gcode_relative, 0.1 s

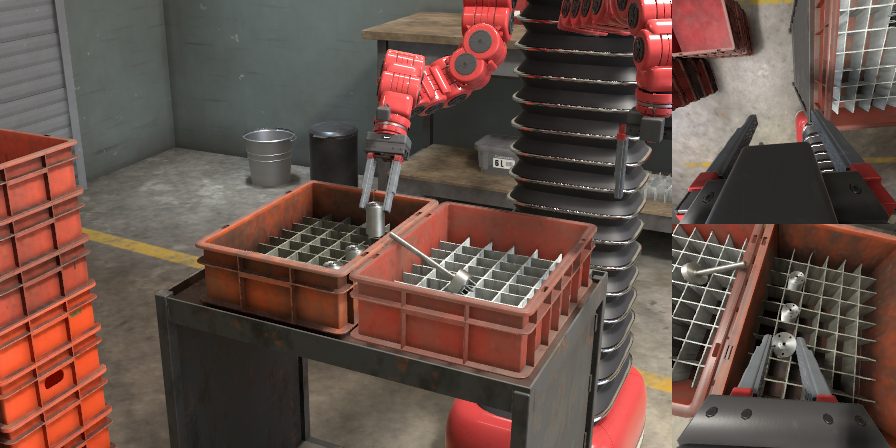R 669 -181 931, 58 7 -81, 13 -99 0, 35. L 646 300 1017, 0 0 -100, 0 -100 0, 80. Camera 2068 532 1493, -81 -46 -36, -49 87 -2

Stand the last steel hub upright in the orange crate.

T1 G91 G1 X-0.3 Y0.2 Z-4.0 A-0.1 B-0.2 C0.0 S20.1
